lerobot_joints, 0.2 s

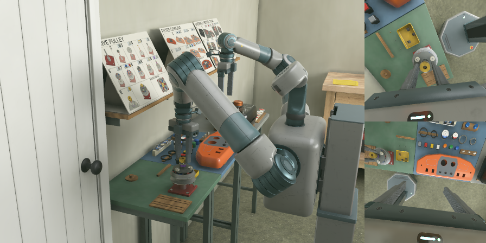R joints 149 63 -113 108 -56 111 -133, 432 -403 1154, 0 0 -100, 0 -100 0, 128. L joints 135 -4 -128 99 -40 55 142, 508 -79 949, 0 0 -100, -96 29 0, 43. Torso joints 580. Camera -115 1371 1632, 38 -87 -31, -92 -40 0
{"right_j1.pos": 148.8, "right_j2.pos": 62.7, "right_j3.pos": -112.8, "right_j4.pos": 108.3, "right_j5.pos": -55.7, "right_j6.pos": 110.6, "right_j7.pos": -133.5, "right_grip.pos": 100, "left_j1.pos": 135.3, "left_j2.pos": -3.8, "left_j3.pos": -128.1, "left_j4.pos": 99.1, "left_j5.pos": -40.1, "left_j6.pos": 54.9, "left_j7.pos": 142.5, "left_grip.pos": 34, "t1.pos": 580.4}

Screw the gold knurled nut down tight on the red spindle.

{"right_j1.pos": 148.8, "right_j2.pos": 62.8, "right_j3.pos": -112.8, "right_j4.pos": 108.3, "right_j5.pos": -55.7, "right_j6.pos": 110.6, "right_j7.pos": -133.5, "right_grip.pos": 100, "left_j1.pos": 134.4, "left_j2.pos": -3.1, "left_j3.pos": -126.9, "left_j4.pos": 99.2, "left_j5.pos": -41.8, "left_j6.pos": 55.7, "left_j7.pos": 137.8, "left_grip.pos": 34, "t1.pos": 580.3}
